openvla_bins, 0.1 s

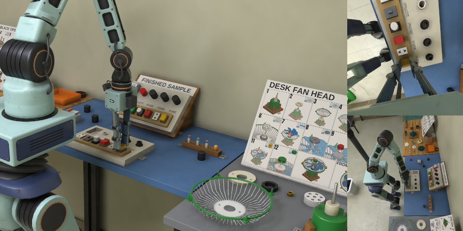R -173 84 1574, -5 94 35, 54 -27 79, 27. Base. Camera 704, 5 -93 -35

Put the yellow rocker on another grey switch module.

128 129 127 128 128 128 3 128 128 128
